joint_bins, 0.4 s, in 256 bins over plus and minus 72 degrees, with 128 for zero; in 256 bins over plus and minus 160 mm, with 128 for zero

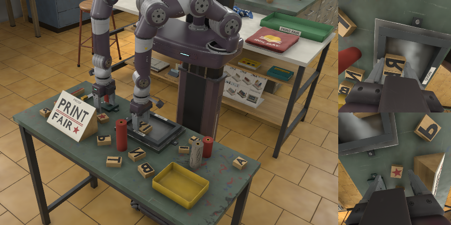R joints -1 47 35 97 -4 2 -85, 379 -184 87, -1 0 -100, 100 0 -1, 74. L joints -35 56 32 89 -1 2 -54, 342 -7 49, 0 0 -100, -100 0 0, 55. Torso joints 840. Base. Camera 1273 764 937, -69 -46 -56, -59 81 5

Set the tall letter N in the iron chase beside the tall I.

128 128 128 128 128 128 128 200 128 128 128 128 128 128 128 200 128 128 128 128
